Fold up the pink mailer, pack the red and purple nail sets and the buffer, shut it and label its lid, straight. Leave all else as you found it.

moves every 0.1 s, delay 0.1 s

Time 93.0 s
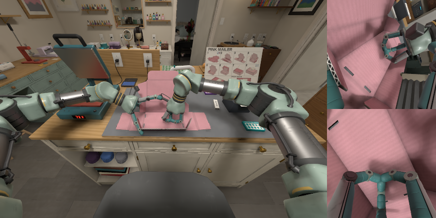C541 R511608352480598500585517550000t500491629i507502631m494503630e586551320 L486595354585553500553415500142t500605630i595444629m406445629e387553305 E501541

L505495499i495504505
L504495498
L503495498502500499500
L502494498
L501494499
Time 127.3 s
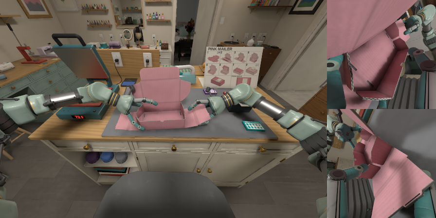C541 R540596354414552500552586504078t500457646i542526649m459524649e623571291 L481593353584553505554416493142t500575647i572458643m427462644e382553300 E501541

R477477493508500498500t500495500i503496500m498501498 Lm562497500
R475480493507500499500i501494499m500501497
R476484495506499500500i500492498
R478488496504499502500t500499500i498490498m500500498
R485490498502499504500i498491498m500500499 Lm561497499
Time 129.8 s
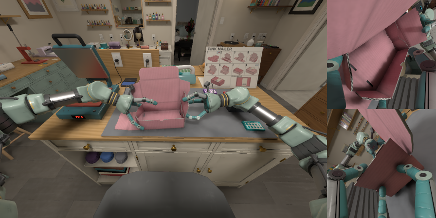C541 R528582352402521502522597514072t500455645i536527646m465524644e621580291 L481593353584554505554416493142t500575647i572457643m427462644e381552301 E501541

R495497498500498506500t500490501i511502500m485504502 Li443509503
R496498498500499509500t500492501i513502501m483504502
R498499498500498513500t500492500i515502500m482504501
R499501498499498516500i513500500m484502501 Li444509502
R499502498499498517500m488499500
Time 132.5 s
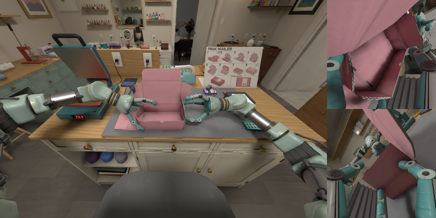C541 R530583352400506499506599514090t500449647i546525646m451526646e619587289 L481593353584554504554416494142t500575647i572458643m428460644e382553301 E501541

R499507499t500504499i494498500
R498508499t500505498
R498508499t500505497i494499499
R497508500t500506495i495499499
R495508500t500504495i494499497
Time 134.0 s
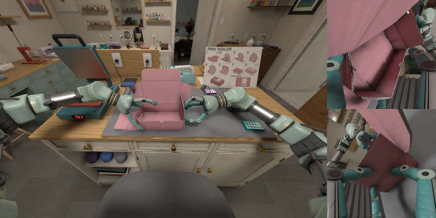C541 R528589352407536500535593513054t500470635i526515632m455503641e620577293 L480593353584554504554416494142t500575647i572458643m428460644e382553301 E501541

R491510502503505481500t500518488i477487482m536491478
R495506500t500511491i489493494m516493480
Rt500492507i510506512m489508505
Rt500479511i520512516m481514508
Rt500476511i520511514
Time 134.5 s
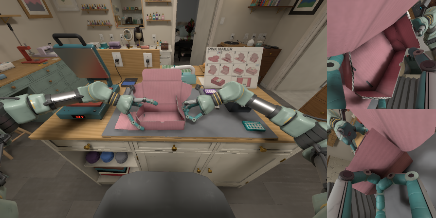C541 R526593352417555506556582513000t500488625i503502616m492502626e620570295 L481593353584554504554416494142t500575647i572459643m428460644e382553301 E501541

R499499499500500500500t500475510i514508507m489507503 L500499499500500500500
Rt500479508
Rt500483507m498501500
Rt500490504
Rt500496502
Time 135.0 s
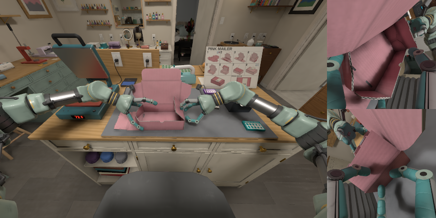C541 R527593352417555506555582513047t500463635i524514632m475514633e620570294 L481593352584555504555416495142t500575647i572459643m428458644e382552300 E501541

Rt500500501
Rt500503500
R498503498500500498500t500505500
R496505497500500497500t500507499
Rt500508499
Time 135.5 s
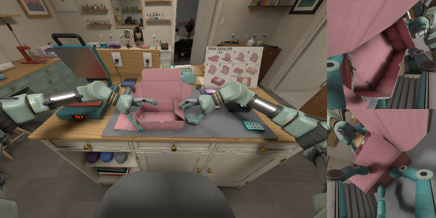C541 R527593352417555506556582513048t500462635i525514633m475514633e620569295 L481593352584554504554416495142t500575647i572458643m428458644e382552300 E501541

Rt500508498
Rt500508498
Rt500508498
Rt500507499
Rt500506499
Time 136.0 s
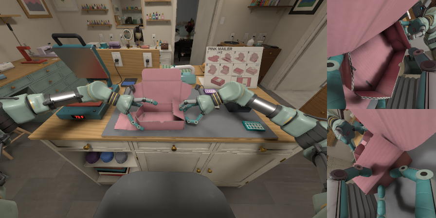C541 R526593352418556507557581513043t500470633i525514633m475514633e620569295 L481593352584554504554416495142t500575647i572458643m428458644e382552300 E501541

R499504498500501497500t500506499 Lt500504500i448508506m558498502
R497505495503502492500 Lm557498502
R495506493505503488500t500503500m501500500 L500501500i448508506
R495506493505504484500i499499500 Li448508506m556499502
R495506495503504482500t500501500i498498499m502499499
R495506496501504479500t500503499i495496498m505497498 Lm556500503
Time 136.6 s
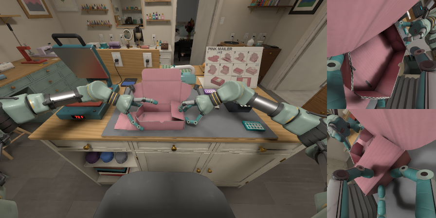C541 R525594351424564512565575515040t500473632i525515633m476515633e620566296 L481593353584554504554416496142t500579647i573458644m428457644e382552301 E501541

R496506498500504478500
R496507498500504477500i496497498 L501502499
R496508498500504477500t500502501 Lm556501503
R497509498500504477500
R497511499500504477500m501498499 Lm556502503
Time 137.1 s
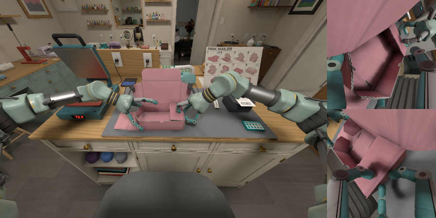C541 R525595351445582516583554511034t500475629i522514631m480514631e615554302 L481593353584554504554416496142t500579647i573458644m428456644e382552301 E501541

R497512499500504477500t500500503
R498514499499504477500 Li447509505m556503502
R498516499499505476500 L501502500
R499517500499505479500
R499515500500503485500 Lm556504502
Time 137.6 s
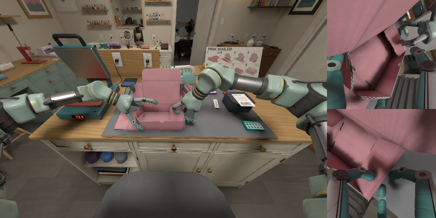C541 R525596351472594518596528506032t500477626i521514630m481514630e604543310 L481593353584554503554416495142t500579647i574458644m428457644e382552301 E501541

hold
Ri500497501m499497501 Li446509505m556504503
R501503499t500500501i502498501m498498501
Rm497499501 Lm555505503
Rt500500501i503499501m497499501
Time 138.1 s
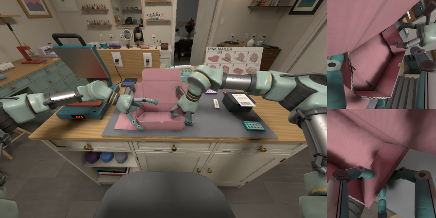C541 R525599351484597519599516504034t500473631i520514631m481514630e599540312 L481593353584554503554416495142t500579647i573458644m428457644e382552301 E501541

R501506499500501495500t500500501
R501510500500502491500t500499501i503499501m496499501
R500514500500503487500t500499501i503499502m496500502 Lm555505503
R500516500500503487500t500501501i500498502m498499502
R501516500500503488500i497497501m498499501 Lm555506503
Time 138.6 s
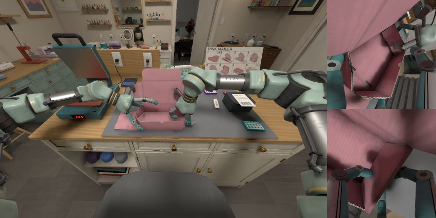C541 R525602351493598519600507502040t500471632i523515632m477515632e595538314 L481593353584554503554416495142t500579647i573458644m428457644e382552301 E501541

R501514500500502490500i496496500
R502510500500501494500i496496499
R503506499500500498500t500501500i496495500
R503503499500500501500i496495500 Lm555506503
R504502499500500502500
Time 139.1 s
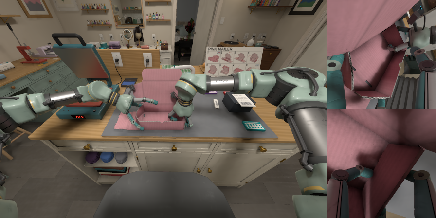C541 R525606351502598519600497500038t500472633i520514633m475515633e589537316 L481593352584554503554416495142t500579647i573458644m428458644e382552301 E501541

R504501499500500502500i495495499
R504501499500499503500i495495499
R504500499500499503500i495495499
R504500499500499503500i495495499
R503500499500500503500i495495498
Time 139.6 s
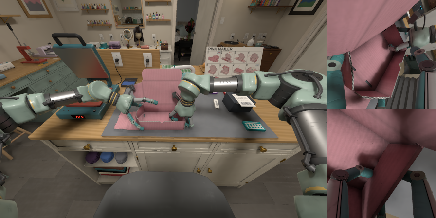C541 R526606351498598519600501501035t500471633i516511634m475514633e592538315 L481593352584554503554416495142t500579647i573458644m428458644e382552300 E501541

R503500499500500503500i495495498
R503500499500500503500i495495498 Lm554506503
R503500499500499503500i495495499
R503499499i495496499
Ri495496499
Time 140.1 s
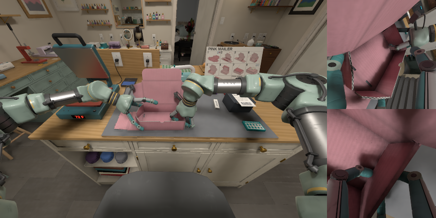C541 R527606351494598519600505502032t500471634i511508634m475514633e595540314 L481593352584554503554416495142t500579647i573458644m428458644e382552300 E501541

R503499499i495495499
Ri495495499
Rt500497499i494495498
R501499499500501498500t500500499i496496496m504498499
R501500499500501496500t500504497i493494492m508496496
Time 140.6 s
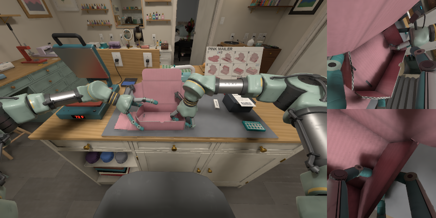C541 R527606351494598519600506502030t500468634i507506634m475514633e596540314 L481593352584554503554416495142t500579647i573458644m428458644e382552300 E501541

R500500499500501494500t500509497i491493490m511494494
R500500499500502491500t500508497
R499501499500502490500t500507496i493493493m506497497
R499501499500502490500t500508497i491491494m506497499
R499501499501501491500t500508498i491491495m505497500
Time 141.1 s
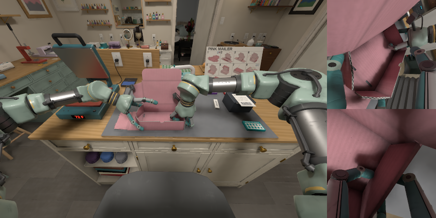C541 R528607351504598519600496500014t500475630i501504629m487508627e591538315 L481593352584554503554416495142t500579647i573458644m428458644e382552300 E501541

R499500499501501494500i491491495
Rt500507498i491491494m506497498
Rt500506498i491491493m507497497
Rt500506498m508497497
Rm509496496
Rt500506498
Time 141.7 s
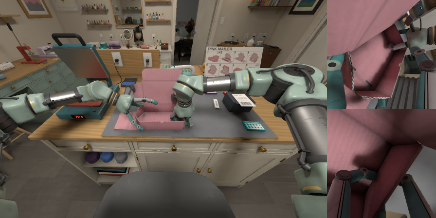C541 R528607351511597519599489498008t500481631i498503631m487506630e586535317 L481593352584554503554416495142t500579647i573458644m428458644e382552301 E501541

hold
Rm509496495 Li446508504
R499501499499499502500t500506497
R499501499496499507500
R499501499494498512500
R499502499493498515500t500506497
R499502499493498515500 Lt500506499i452504507m549503506
R499501499 Lm549502506
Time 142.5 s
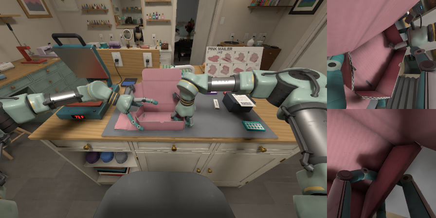C541 R528607351501599514600499500008t500482631i498503631m488506631e591538315 L481593352584554503554416495142t500579647i573458644m428458644e382552300 E501541

Li453503507m548502506
Lt500501499i453504507m548502506
Lt500506496i460501506m541498505
Li461500506m540498505
Li462500505m539497505
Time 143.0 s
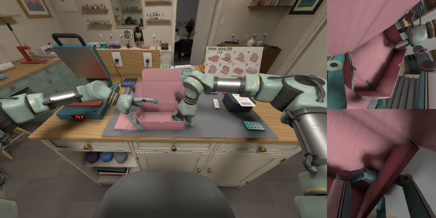C541 R528607351493599510600507501008t500482632i498503632m487506631e595541314 L481593353584554504554416495142t500586645i573457645m427457645e382552300 E501541

Li464500505m538497505
Li465500505m537497505
Li466500506m535497505
Li468499506m534497505
Li469499506m533496505
Li470499506m532496505
Li471499506m531496505
Li472499505m529496504
Li473499505m528496504
Li474499505m527496504
Li476499505m526495505
Lt500504497i481497503m521493503
Li483496503m519493502
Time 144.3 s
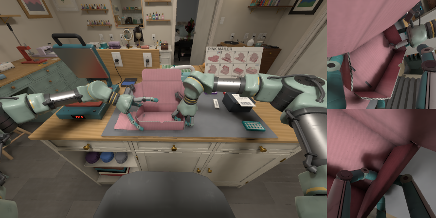C541 R528607351493599510600507501008t500482632i498503632m487506631e595541314 L481593353584554504554416495142t500591642i573455643m426455643e382552301 E501541

Li485496503m517493502
Li486496502m515493501
Li488497502m513493502
Li490496502m512493502
Li492496502m510493501
Li493496501m509493501
L496501499t500501500i495496501m507493500
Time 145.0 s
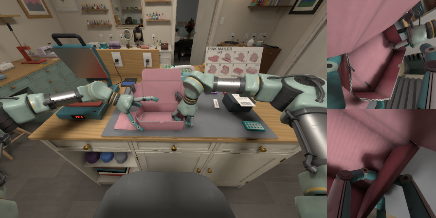C541 R527607351493599510600507501008t500482632i498503632m487506631e594541314 L481593352584554504554416495142t500595638i574452641m426452642e382552301 E501541

L490497499i496496501m505493500
R499500499500500501500 L483491498t500501499i498496500m503493499
L475485497502500501500t500501499i499496499m501495498
L472480494504499504500t500500499i500498499m499498499
L474480489509499508500i507504498m491506498
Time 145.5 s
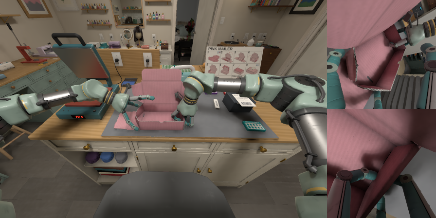C541 R527607351492599510600508501008t500481632i498503632m487506631e595541314 L476590352584554505554416494142t500596638i574447641m428444640e380552298 E501541

L478482484512498513500t500498501m491508499
L484484482515497516500i506505499
L491487482515495518500t500501500i502503500m497504500
L501491483514492518500t500494503i492507505m508507505
L511494485512490519500t500496503i498502502m502503502
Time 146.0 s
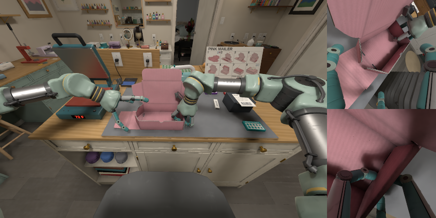C541 R527607351492599510600508501008t500481632i498503632m487506631e595542314 L468585347572567519570430483142t500595638i581453639m419452639e374542289 E501541

L520497487510488519500t500493503i492505504m508505504e521458513
L526498489509487519500t500502500i503499499m497498499e532454522
L529499490509486518500t500500501i499501501m500500501e542454528
L531500490509486518500t500492504i489506505m510506505
L534501490510486518500t500497502i500500501m501501501
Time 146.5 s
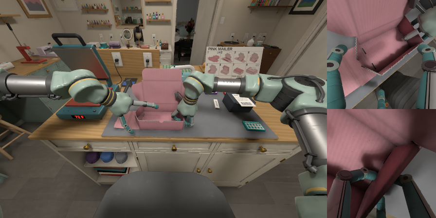C541 R527608351492599510600508501008t500481632i498503632m487506631e595542314 L475585342547579539588453488142t500591641i576456642m423455642e382526293 E501541

L537502490510487518500t500493503i494503503m507504503
L540503490511488519500t500502499i505497498m496498498
L542504490510488519500t500501500m497498499
L543505490510489519500m496498499
L540505491509490516500i501499500
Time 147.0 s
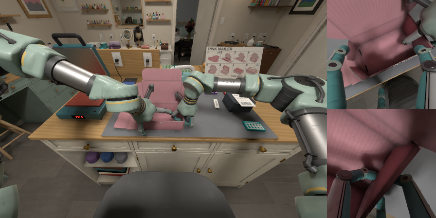C541 R527608351492599510600508501008t500481632i498503632m487505631e595542314 L490587339518581555598479500142t500587644i574457644m426457644e412510308 E501541

R500500499 L535505494506493512500e579486509
L528506497504496507500e556495505
L522505501
L516504501
L510502501
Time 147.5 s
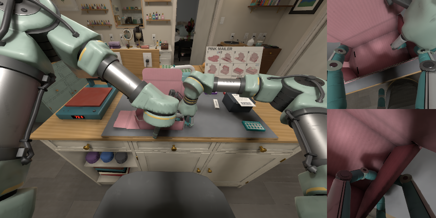C541 R527608351492599510600508501008t500481632i498502632m487505631e594542314 L501589338502578562599492507142t500585645i575456644m425457644e442503312 E501541

hold
Lt500504498
hold
Lt500505497
L501499500t500506497
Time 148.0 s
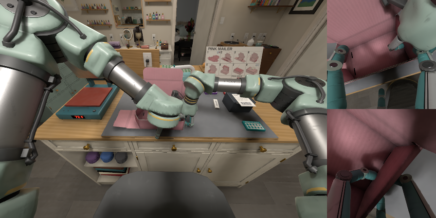C541 R527608351491599509600509502008t500481632i498502632m487505631e595542314 L503590338502578562599492506142t500584645i575456644m425457644e445504312 E501541

L500504500
L498510500t500506497
L497514500
L496516500t500503499
L496515500
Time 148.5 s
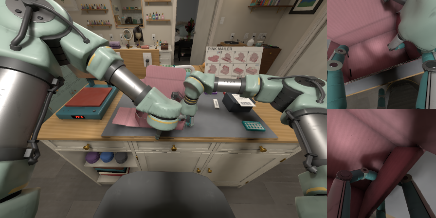C541 R527608351491599510600509501007t500481631i498502632m487505631e595542314 L503592339503578563599491507142t500593640i575456644m425457644e445506313 E501541

L496514500t500495503
L497512499t500490505
L496512499t500486507
L496513499t500483509
L495514499t500481510
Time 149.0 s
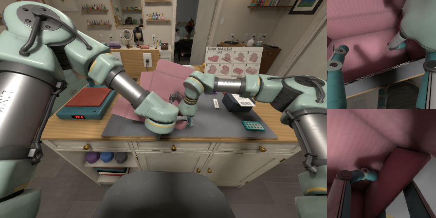C541 R527608351491599510600509501007t500483630i498503632m487505631e595542314 L503595339506577563599487507142t500599637i575456644m425457644e444509315 E501541

L495515499t500478511
L495515499t500474512
L495516499t500471513
L494517499t500469513
L494517499t500466514
